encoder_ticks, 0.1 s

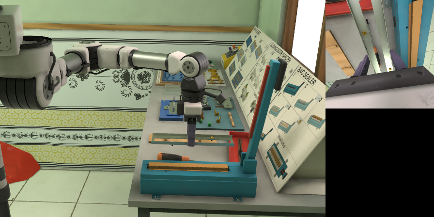R joints -67 88 88 115 91 93 -29, 681 79 927, 0 0 -100, -31 -95 0, 58. Torso joints 664. Base. Camera 311 -921 1423, 25 90 -36, 96 -27 1
1282,3050,3048,3351,3081,3105,1715,58,664,0,0,2048

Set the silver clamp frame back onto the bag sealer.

1345,3052,3048,3389,3073,3101,1611,51,663,0,0,2048
